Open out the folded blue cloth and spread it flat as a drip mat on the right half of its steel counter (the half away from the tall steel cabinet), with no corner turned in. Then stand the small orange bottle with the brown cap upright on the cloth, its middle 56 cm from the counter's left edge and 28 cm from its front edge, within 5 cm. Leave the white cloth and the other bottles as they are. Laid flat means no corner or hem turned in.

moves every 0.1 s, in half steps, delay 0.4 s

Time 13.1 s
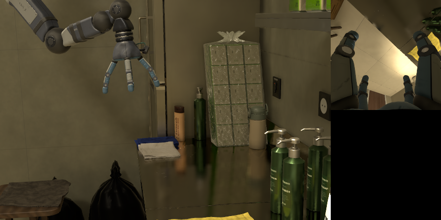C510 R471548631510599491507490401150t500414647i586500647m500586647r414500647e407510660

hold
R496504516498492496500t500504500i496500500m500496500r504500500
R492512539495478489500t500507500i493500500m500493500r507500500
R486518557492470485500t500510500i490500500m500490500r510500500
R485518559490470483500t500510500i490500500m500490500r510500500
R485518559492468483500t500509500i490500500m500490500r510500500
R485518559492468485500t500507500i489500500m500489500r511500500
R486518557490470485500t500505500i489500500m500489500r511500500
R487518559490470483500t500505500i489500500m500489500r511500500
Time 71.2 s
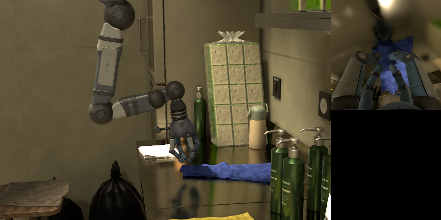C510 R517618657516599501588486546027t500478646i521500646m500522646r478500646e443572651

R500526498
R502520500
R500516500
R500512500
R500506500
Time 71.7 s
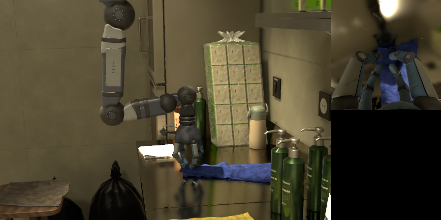C510 R519625657501600500589500546027t500478646i521500646m500522646r478500646e453574652

hold
Rr500500501
hold
Rt500501501i499500501m500499501r501500501
Rt500504500i496500500m500496500r504500500
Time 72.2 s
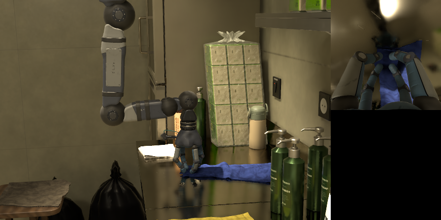C510 R519628657500600500589500546027t500479646i521500646m500521646r479500647e453574652

Rt500505500r506500500
Rt500505500i495500500m500495500r506500500
Rt500505500i496500500m500495500r506500500
Rt500505500i495500500m500495500r506500499
Rt500505500i495500500m500495500r507500499
Rt500506500i495500500m500495500
Rt500506500i494500500m500494500r506500500
Rt500507499i493499499m500494499r507499499
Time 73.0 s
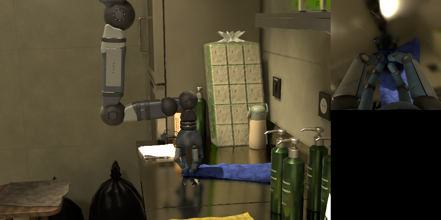C510 R519628657500600500589500546017t500484647i517500647m500517647r484500647e453574652

Rt500502499i492499499m500493499r508499499
Rt500502498i497499498m500491498r503499498
Rt500512494i485500492m499486493r515499492
Rt500526484i466500476m499468476r534500475
Rt500537471i453500456m499455456r548500455
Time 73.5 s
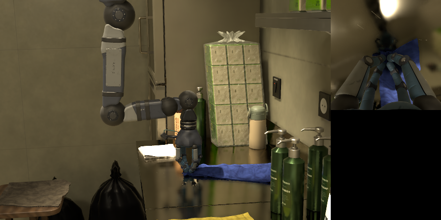C510 R519628657500600500589500546008t500488649i514501649m500513648r488501649e453574652

Rt500539467i451500450m500453450r550499448
hold
Rr549499449
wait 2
R499492494502500502500
R498478484
R499476472t500537469i453500451m500454452
R500482466
R500490478
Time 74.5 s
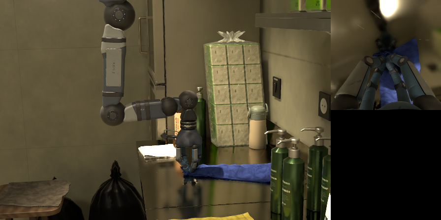C510 R519628657500600500589500546002t500491647i510500647m500509647r490501648e453574652

R499496492
hold
hold
R498502502498496498500t500536470i454500453m500454453r548498451
R498502502498492496500t500527479i463500467m500464468r538498466
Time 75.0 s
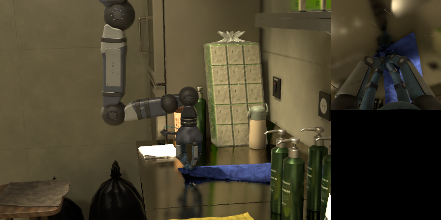C510 R519623651500600501589500546001t500492647i509500647m500509647r491502647e454574653

R498500502t500506493i487500489m500488489r513498488
R500496502500496496500t500490499i508500499m500508499r492498498
R500494502t500488500i511500500m500511500r489498499
R500494500500498498500t500488501i512501501m499513502r489498501
R502496500t500494501i507500501m500508502r493499502
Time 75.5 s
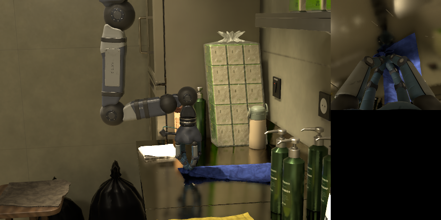C510 R519623651501600500588499548001t500492647i509500647m500509647r490502647e453574653

Rt500499501i502500501m500502501r498500501
hold
Ri499500500
Rt500501500r501500500
R498500502
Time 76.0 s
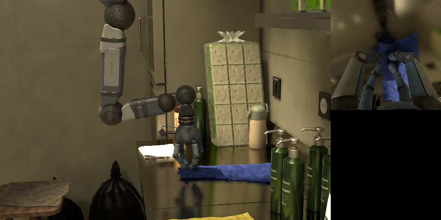C510 R519622651503600500586497550026t500479646i521500646m500521646r479500646e452574653

R485504508500502502500
R476510513499504506500
R481518510
R491520505
R496518502
R498516500
